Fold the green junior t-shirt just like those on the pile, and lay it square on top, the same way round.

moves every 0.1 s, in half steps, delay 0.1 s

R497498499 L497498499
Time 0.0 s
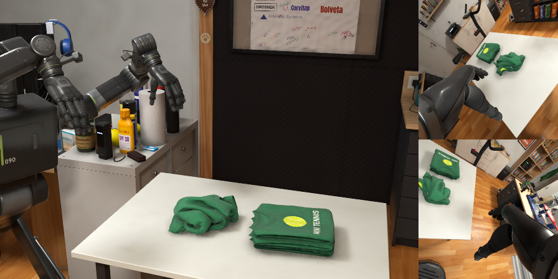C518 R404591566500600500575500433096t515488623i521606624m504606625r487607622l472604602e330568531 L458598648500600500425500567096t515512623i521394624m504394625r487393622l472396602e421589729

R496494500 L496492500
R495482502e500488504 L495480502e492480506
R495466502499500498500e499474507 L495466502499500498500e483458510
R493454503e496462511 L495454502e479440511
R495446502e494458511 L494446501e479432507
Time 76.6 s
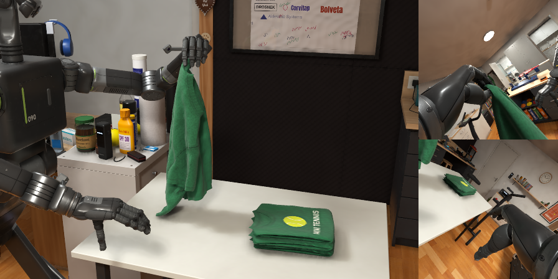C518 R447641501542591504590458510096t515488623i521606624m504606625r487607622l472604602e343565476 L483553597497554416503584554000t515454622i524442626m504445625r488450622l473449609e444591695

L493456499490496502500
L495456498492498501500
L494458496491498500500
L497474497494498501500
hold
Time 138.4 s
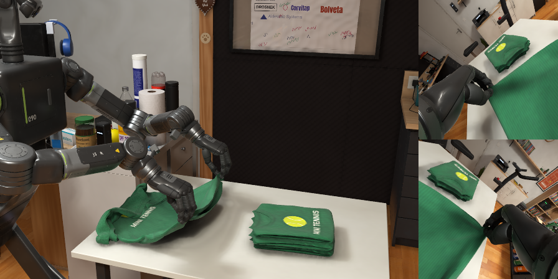C518 R481645538522597494593478472000t516546621i522557626m504553624r488551622l472553610e386595497 L506645611520598492409522534000t517454621i523442626m504444625r488449622l472447609e429627686

R484454509497496488500e490484487 L487452510494504487500
R485456511497498488500l500499500 L487454510495502489500t502479489
R487456510495498489500 L487458510497502488500
R487460510495498489500 L486460508497502488500
R487460510498498490500 L486460508495502489500
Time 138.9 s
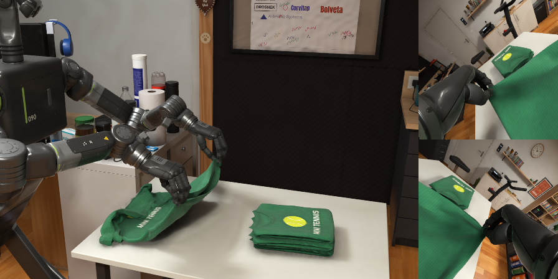C518 R478633541532594491591467475000t516546621i521557626m504553624r488551622l472552610e384592494 L503633614531594487413533536000t517454621i523442626m504444625r488449622l472447609e428626691

R488470507499498492500 L490468507
hold
hold
hold
hold
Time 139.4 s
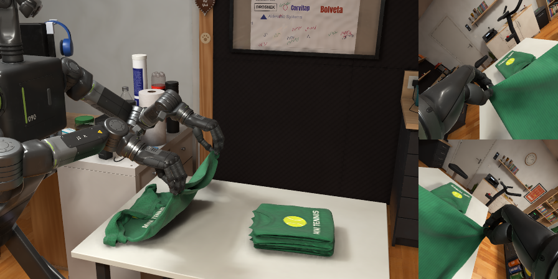C518 R476628542537593491589462476000t516546621i521557626m504553624r488551622l472552610e383592493 L502628615534593486414537536000t517454621i523442626m504444625r488449622l472447609e428625692

hold
hold
L496496500499500498500
R498496501
hold
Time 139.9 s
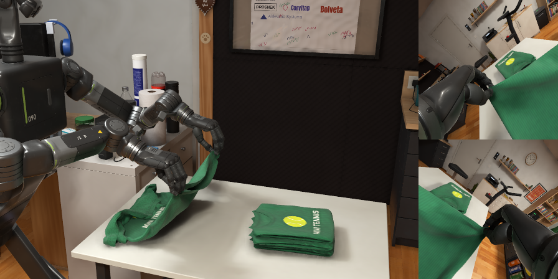C518 R476629542536593491590462476000t516546621i521557626m504553624r488551622l472552610e383592493 L502628614535593485414538536000t517454621i523442626m504444625r488449622l472447609e427626693

hold
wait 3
R495480502498500496500 L495480502498502496500
R492464506499500492500 L493464505497502493500
R492454506498498490500e498482495 L492454508496502491500
R493454505498498490500e500478496 L493454510496500491500
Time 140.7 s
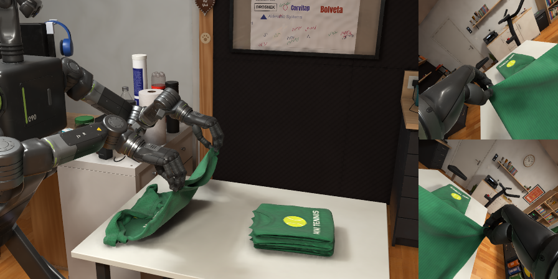C518 R476624543540591490588459477000t516546621i521557626m504553624r488551622l472552610e383590492 L501624615538591484416541536000t517454621i523442626m504444625r488449622l472447609e428625694

R493452505498498490500 L493452510496500491500
R493454505498500490500 L494452507496502491500
R494452507498500490500t502521489 L496450506495502489500
R496450506497498488500 L497450508495502489500
R496448506497498488500 L495448509495502489500e507482512
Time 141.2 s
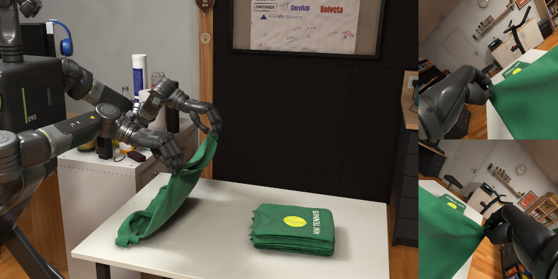C518 R475613544547588489585452478000t516546621i521557626m504553624r488551622l472552610e383586492 L500613617544587480420549535000t517454621i523442626m504444625r488449622l472447609e428623696

R495448504497500488500r500499500 L497446508495500489500
R495446504497500488500 L496446506495500489500
R498444505497498488500e502476499 L497446508495502489500
R498444505497498488500 L499444507495502489500
R498444505497498488500 L499442507495502489500
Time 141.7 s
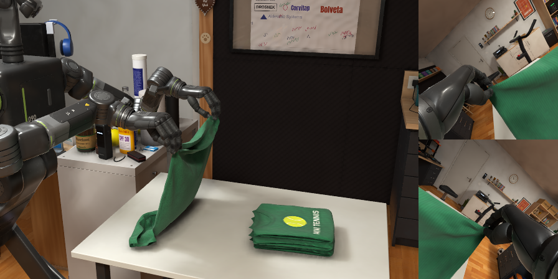C518 R475598546557581487579442481000t516546621i521557626m504553624r488550622l472552610e383581491 L500598619553581475426558533000t517454621i523442626m504444625r488449622l472447609e431618698

R497444503497498488500 L499444507495502489500
R497442503497498488500 L499444507495502489500
R500442504497500488500 L501442506495502489500
R502444504498500490500e506474504 L502442505496500491500
R505444502499498492500 L506444504497500493500
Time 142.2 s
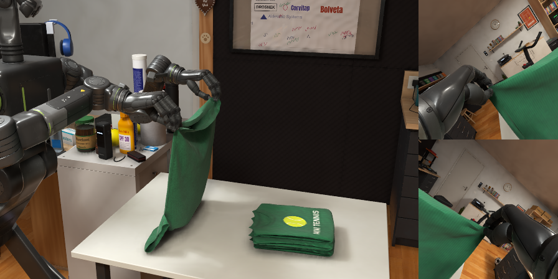C518 R476583547565574485573433484000t516546621i521557626m504553624r488550622l472552610e384576492 L501583621560575471433567532000t517454621i523442626m504444625r488449622l472447609e433613698

R507446501499498492500 L508446503497502493500
R509446500499498492500 L510446502496502491500
R509448500499498492500 L512446501496502491500
R511448500498498490500 L512448501497502493500
R513452499498500490500e508480508 L511450500497500493500
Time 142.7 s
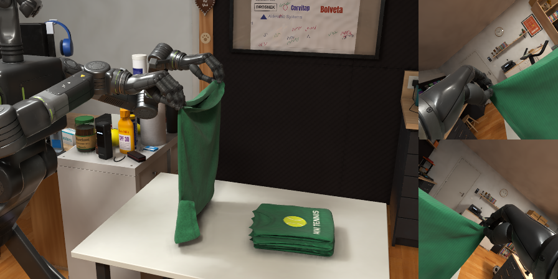C518 R479569547570570486568428486000t516546621i521557626m504553624r488550622l472552610e385571493 L505569621565569468438572531000t517454621i523442626m504444625r488449622l472447609e438608696

R513452499499500492500e508478508 L513452499497500493500
R513454499499498492500i498482493m501494498e504482505 L513454499497502493500
R513456499499498492500 L513456501497502493500
R513454499499498492500 L513454501497500493500
R514458496499500494500t503522489 L515458500497500493500
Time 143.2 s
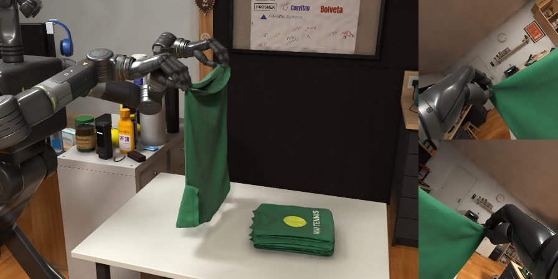C518 R483559547575565485563424487000t516546621i520557626m504553624r488550622l472552610e387567494 L508559621568565466442576529000t517454621i523442626m504444625r488449622l472447609e441604694

R512460497498500495500 L514460498497502493500
R506474499498498496500i501481492 L506474499
Rm501494497r500499500l500499500 L500488500499500498500
Rt502523488
hold
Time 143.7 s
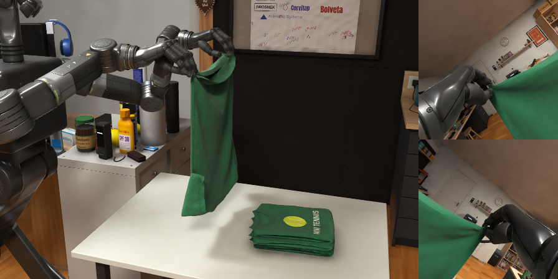C518 R486551547577562485561421489000t518547622i526556626m504553625r488550622l472552610e388565496 L512551621570562464445579528000t517454621i523442626m504444625r488449622l472447609e443600692

Rm500493497
R497498499
hold
hold
hold
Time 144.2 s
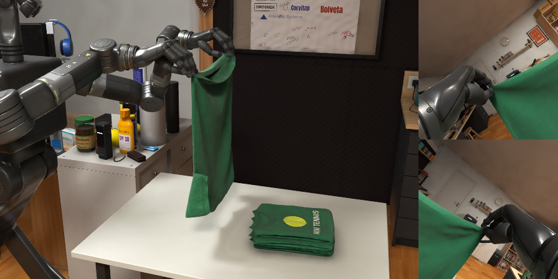C518 R486551547577562485561421489000t518547622i527556626m504552625r488549622l472551610e388565495 L512551621570562464445579528000t517454621i523442626m504444625r488449622l472447609e443601691

hold
hold
hold
hold
hold
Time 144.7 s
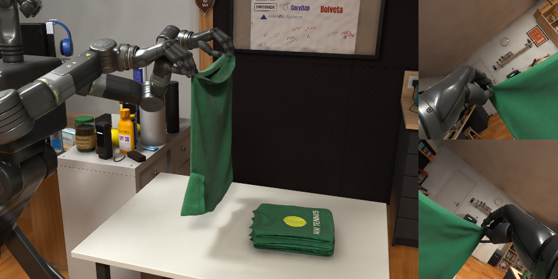C518 R486551547577562485561421489000t518547622i527556626m504552625r488549622l472551610e388565495 L512551621570562464445579528000t517454621i523442626m504444625r488449622l472447609e443601691

hold
hold
hold
hold
hold
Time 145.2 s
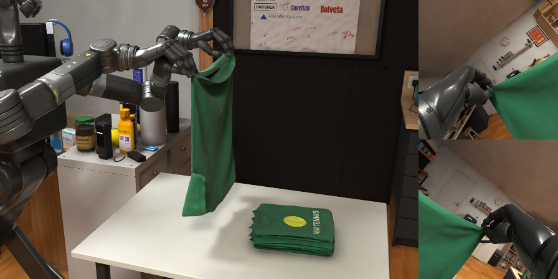C518 R486551547577562485561421489000t518547622i527556626m504552625r488549622l472551610e388565495 L512551621570562464445579528000t517454621i523442626m504444625r488449622l472447609e443601691

hold
hold
hold
hold
hold
